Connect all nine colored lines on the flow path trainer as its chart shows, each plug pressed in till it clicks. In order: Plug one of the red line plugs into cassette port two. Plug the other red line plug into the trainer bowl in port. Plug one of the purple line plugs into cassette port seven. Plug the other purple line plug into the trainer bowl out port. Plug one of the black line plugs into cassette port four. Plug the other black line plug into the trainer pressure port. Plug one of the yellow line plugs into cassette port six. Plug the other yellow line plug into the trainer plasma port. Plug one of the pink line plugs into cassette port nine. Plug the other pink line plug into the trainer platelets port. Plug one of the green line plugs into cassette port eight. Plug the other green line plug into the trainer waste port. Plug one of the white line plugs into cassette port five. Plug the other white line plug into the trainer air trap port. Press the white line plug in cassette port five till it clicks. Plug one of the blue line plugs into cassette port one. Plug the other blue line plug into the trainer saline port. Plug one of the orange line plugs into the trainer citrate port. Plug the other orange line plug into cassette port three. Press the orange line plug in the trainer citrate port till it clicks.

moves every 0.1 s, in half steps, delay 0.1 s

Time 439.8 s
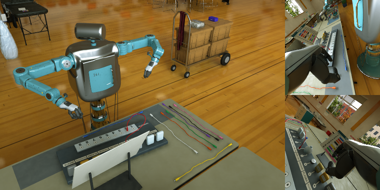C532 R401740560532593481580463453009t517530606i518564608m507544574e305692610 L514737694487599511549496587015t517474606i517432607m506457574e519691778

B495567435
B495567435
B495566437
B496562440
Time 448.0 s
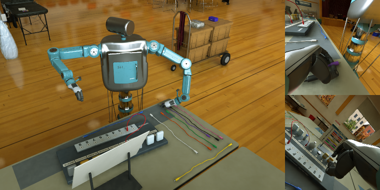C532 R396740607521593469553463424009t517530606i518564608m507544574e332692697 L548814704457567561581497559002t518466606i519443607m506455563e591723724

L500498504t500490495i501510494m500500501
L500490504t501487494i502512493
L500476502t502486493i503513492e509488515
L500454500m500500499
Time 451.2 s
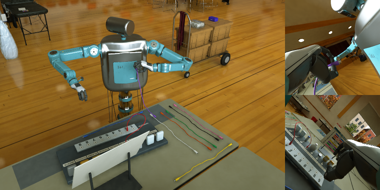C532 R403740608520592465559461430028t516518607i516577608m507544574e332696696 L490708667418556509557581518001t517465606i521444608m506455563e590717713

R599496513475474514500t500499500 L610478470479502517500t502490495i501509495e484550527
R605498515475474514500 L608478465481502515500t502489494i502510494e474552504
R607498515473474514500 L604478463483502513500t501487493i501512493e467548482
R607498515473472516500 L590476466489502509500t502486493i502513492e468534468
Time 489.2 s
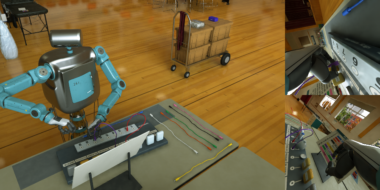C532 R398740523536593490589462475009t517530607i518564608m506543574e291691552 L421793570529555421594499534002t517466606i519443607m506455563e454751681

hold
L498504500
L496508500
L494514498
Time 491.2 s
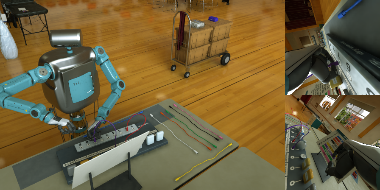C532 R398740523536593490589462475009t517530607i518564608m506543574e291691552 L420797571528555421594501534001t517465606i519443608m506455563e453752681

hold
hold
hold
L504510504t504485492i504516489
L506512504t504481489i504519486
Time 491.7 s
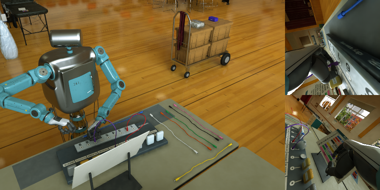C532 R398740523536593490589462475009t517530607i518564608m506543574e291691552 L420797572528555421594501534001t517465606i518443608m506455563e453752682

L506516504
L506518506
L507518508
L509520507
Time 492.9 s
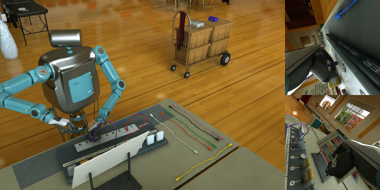C532 R398740523536593490589462475009t517530607i518564608m506543574e291691552 L420799572527554420594502534000t517464606i519442608m506455563e453751681

Lt504481488i504520487
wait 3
L504508506
L502500504t503486492i503516490
L502498502t501495497i501506497
Lt499500500i499500500
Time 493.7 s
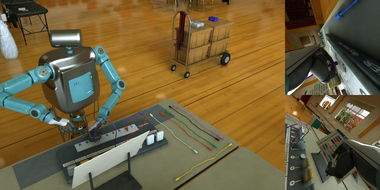C532 R398740523536593490589462475009t517530607i518564608m506543574e291692552 L420799572528555421594501534000t516464606i519442609m506455563e453751681

Lt499501500i499499500
Lt500502500i500498500
Lt500503500i500498499
Lt500505501i500495499m500501502
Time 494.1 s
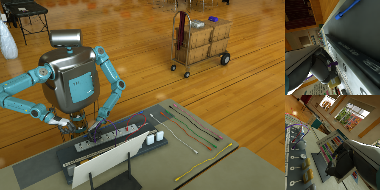C532 R398740523536593490589462475009t517530607i518564608m506543574e291691552 L420799572528555421594500534003t516465606i518440609m506455563e453751681

Lt501504500m500501505
Lt501502500m500500506
Li500500499m500500506
L500500502m500500505
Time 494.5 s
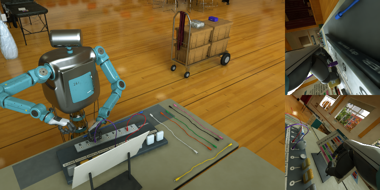C532 R398740523536593490589462475009t517530607i518564608m506543574e291691552 L421799572528555421594500534009t517470606i518435608m506456566e453751681

L498498506i500501500m500501505
L495496512
L492488525
L488478535
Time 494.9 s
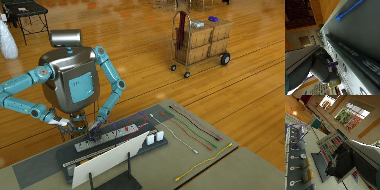C532 R398740523536593490589462475009t517530607i518564608m506543574e291691552 L420799573528555421594500534009t517470606i518436608m506456573e453752683

L483462543
L483446545
L487426541
L488412535e500506530
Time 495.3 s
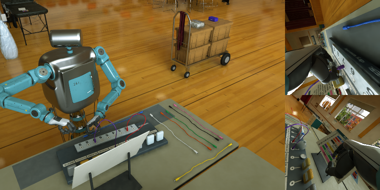C532 R398740523536593490589462475009t517530607i518564608m506543574e291691552 L417791582528555421594500534009t517470606i518436608m506456574e453755692

L490406527e503502516
L491410521
L495428512
L497454508
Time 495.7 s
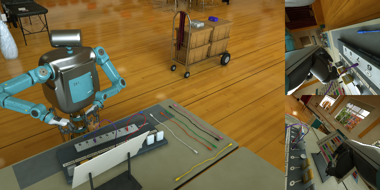C532 R398740523536593490589462475009t517530607i518564608m506543574e291692552 L415772588528555421594500534009t517470606i518436608m506456574e454755696

L498478504
L498492500
hold
hold
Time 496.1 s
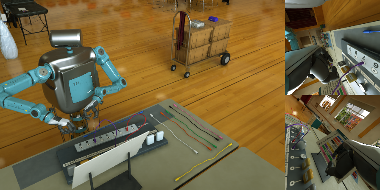C532 R398740523536593490589462475009t517530607i518564608m506543574e291692552 L414766589528555422594500534009t517470606i518436608m506456574e455754695

L500490500
L500474500
L500448500
L502428498
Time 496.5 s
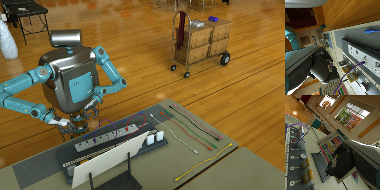C532 R398740523536593490589462475009t517530607i518564608m506543574e291692552 L414763589528555421594500534009t517470606i518436608m506456574e455754694

L509416491502498502500
L519416489504494504500
L534434496507488510500
L549456507511482515500e514486493
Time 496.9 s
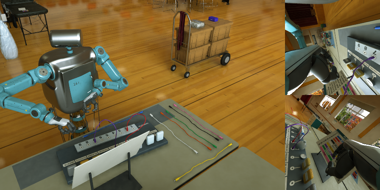C532 R398740523536593490589462475009t517530607i518564608m506543574e291692552 L416747588529557423594501535009t517470606i518436608m506456574e459749686

L566476524513478519500
L575488539515476521500t500503500i499497500
L581496545518474523500t500504500i499496500
L585496546518472525500t500504500
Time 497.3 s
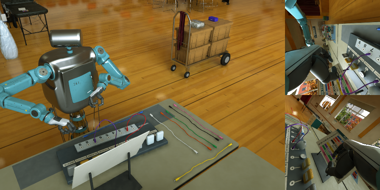C532 R398740523536593490589462475009t517530607i518564608m506543574e291691552 L429741593531567433587509549010t517470606i518435608m506456574e463746689

L590496550518472525500
L590494554518472523500
L588494562516474523500e522482563
L583496570516474523500e517482569
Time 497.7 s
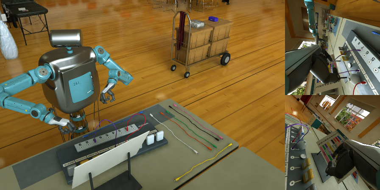C532 R398740523536593490589462475009t517530607i518564608m506543574e291691552 L445740603530579446575516565015t517474606i517432608m506456574e470742701

L576496581517474521500
L570496587517474521500
L566496590515474521500
L562496592515476521500
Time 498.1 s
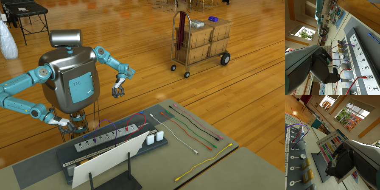C532 R398740523536593490589462475009t517530607i518564608m506543574e291692552 L462739619525589461558518579015t517474606i517432608m506456574e473737717

L555496596517476521500
L547498601517476521500e486456591
L535498604516474523500e474454594
L527498606516474523500e466452593
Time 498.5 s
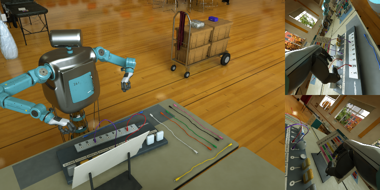C532 R399740523536593490589462475009t517530607i518564608m506543574e291692552 L475739643515596477537516591015t517474606i517432608m506456574e472728737

L519498605518476523500e461460581
L515498603520476523500e454486563
L511498603520474523500e449510544
L507500604520472523500
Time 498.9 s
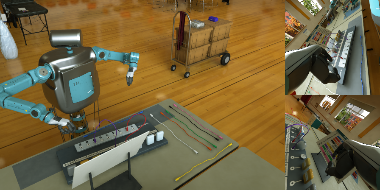C532 R398740523536593490589462475009t517530607i518564608m506543574e291692552 L478738662503599488520511597015t517474606i517432608m506456574e463722754

L503500598518474523500
L500500586515478519500
L500502562511486513500
L499502538509492509500
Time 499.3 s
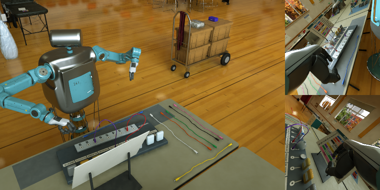C532 R398740523536593490589462475009t517530607i518564608m506543574e291691552 L479737686487599499499500600015t517474606i517432608m506456574e453727759

L499502518
L500502506502498502500
hold
hold
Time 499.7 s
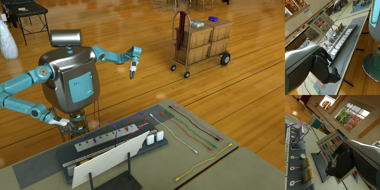C532 R398740523536593490589462475009t517530607i518564608m506543574e291691552 L478738691483598502495497600015t517474606i517432608m506456574e450728760

hold
B499504496
B497511490
B496518483
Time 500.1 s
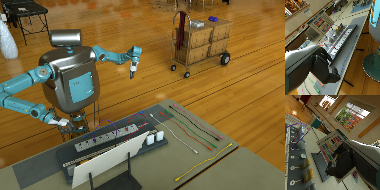C532 R398740524536593489589462474009t517530607i518564608m506543574e291691553 L479738691483598503496497600015t517474606i517432608m506456574e451728760

B494525476
B492532469
B491539462
B490545456
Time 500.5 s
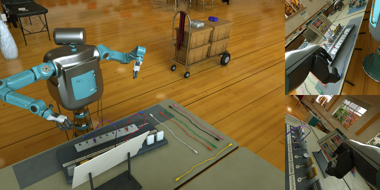C532 R392740533535593487587462467009t517530607i518564608m506543574e288691568 L486738692483598504504497600015t517474606i517432608m506456574e462728764

B489550451
B488555447
B488560443
B487563439
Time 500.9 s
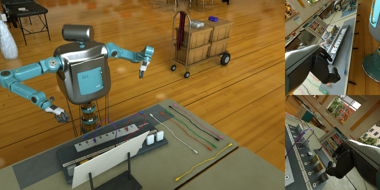C532 R383740551533593481580462454009t517530607i518564608m506543574e286691600 L500738694484598507519497598015t517474606i517432608m506456574e486728768

B487566436
B486568434
B486569433
B486570432
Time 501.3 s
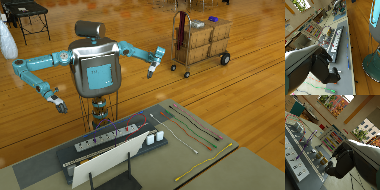C532 R375740575529593475570462439009t517530607i518564608m506543574e290691642 L519738693485598510538497592015t517474606i517432608m506456574e519728768

B487570433
B487568434
B487566436
B487564438
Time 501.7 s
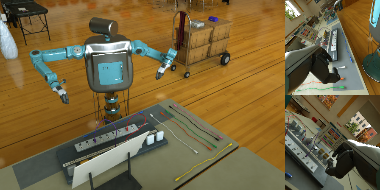C532 R373740598524593470558462428009t517530607i518564608m506543574e302691684 L535738688487598512554497584015t517474606i517432608m506456574e553728761

B487560441
B488556446
B489551451
B490545456
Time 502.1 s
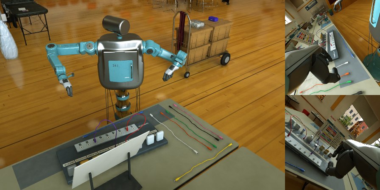C532 R375740622518593466544462419009t517530607i518564608m506543574e321691719 L551738681489598514568497573015t517474606i517432608m506456574e581728749

B491539461
B492533468
B494526474
B495519481
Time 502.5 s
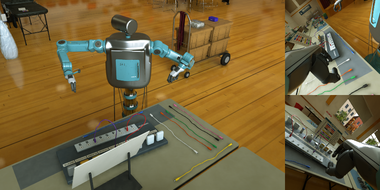C532 R379740638513593465533462414009t517530607i518564608m506543574e336691740 L561738674491598516577497564015t517474606i517432608m506456574e598728738

B497512488
hold
hold
hold
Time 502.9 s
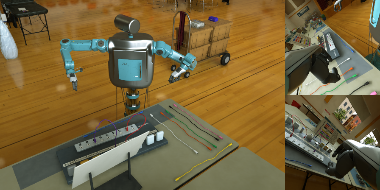C532 R380740641512593464530462413009t517530607i518564608m506543574e342691746 L563738672492598516579497561015t517474606i517432608m506456574e603728734

hold
hold
L502510506
L503522512
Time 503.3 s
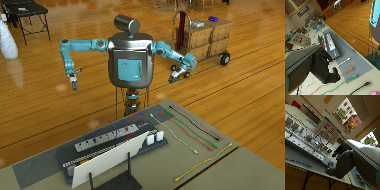C532 R379740641512593464531462413009t517530607i518564608m506543574e342691746 L562738672492598516579497561015t517474606i517432608m506456574e603728735

L507544522
L510564529500502500500
L513580539
L513588545500502500500
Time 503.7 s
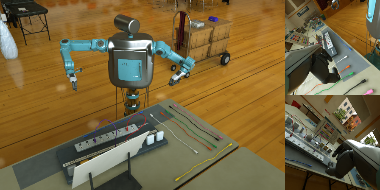C532 R379740641512593464531462413009t517530607i518564608m506543574e342691746 L564749677492598516579497561015t517474606i517432608m506456574e599734741

L510590551
L504590552500502498500
L501592544
L498596532
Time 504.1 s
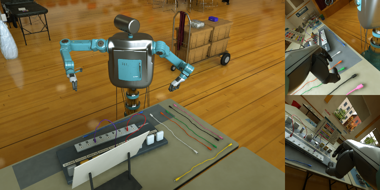C532 R379740641512593464531462413009t517530607i518564608m506543574e342691746 L566768688492598516580497560015t517474606i517432608m506456574e588741757

L499600518
L499602508
L500596502
L500586500
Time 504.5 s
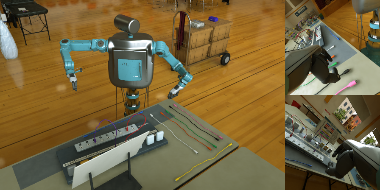C532 R379740641512593464530462413009t517530607i518564608m506543574e342691746 L565789691492598516580497560015t517474606i517432608m506456574e579745765

L500566500500500500500
L500546500
L500526498
L500512498
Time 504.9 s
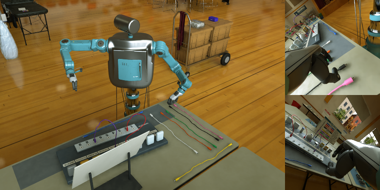C532 R379740641512593464530462413009t517530607i518564608m506543574e342691746 L565802691492598516580497560015t517474606i517432608m506456574e576748764

L500504500
hold
hold
L496510504504500494500
L493522509509500487500
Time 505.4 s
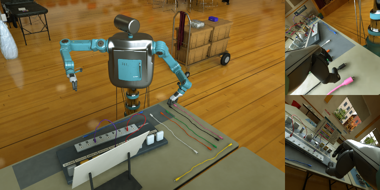C532 R379740641512593464530462413009t517530607i518564608m506543574e342691746 L565803691492598516580497560015t517474606i517432608m506456574e576748764

L491534511513500483500e490508497
L491540511513500481500
L493538509
L496530504502500496500
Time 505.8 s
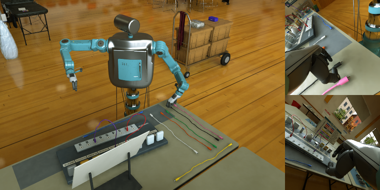C532 R379740641512593464530462413009t517530607i518564608m506543574e342691746 L564809694503597524579483559015t517474606i517432608m506456574e574749763

L500522500
L500514498
L502510500
Lt500495500i500503501
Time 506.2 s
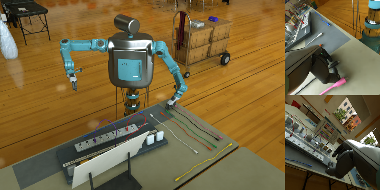C532 R379740641512593464530462413009t517530607i518564608m506543574e342691746 L563814694504597524579482559014t517474606i518434607m506456574e573750762

hold
Li500503501
Lt500497500i500504501
hold
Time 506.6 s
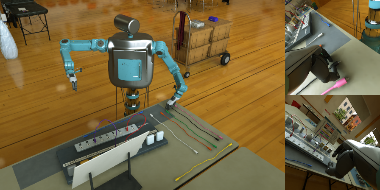C532 R379740641512593464530462413009t517530607i518564608m506543574e342691746 L563814694504597524579483559010t517470606i518436607m506456574e573750762

Lt500498500i500504501
Lt501498500i501504501
Lt501498500i501504501
Lt500497500i500504500
